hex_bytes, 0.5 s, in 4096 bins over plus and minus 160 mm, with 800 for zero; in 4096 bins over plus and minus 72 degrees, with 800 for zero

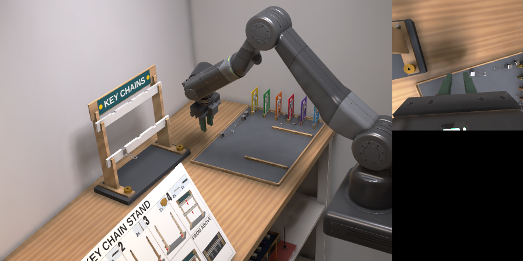R -45 1025 1766, -2 97 24, 65 -17 74, 27. Base. Camera 1107, -4 51 86, 100 8 0

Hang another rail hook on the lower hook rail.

7D8B649277917C7BD7C13800800800
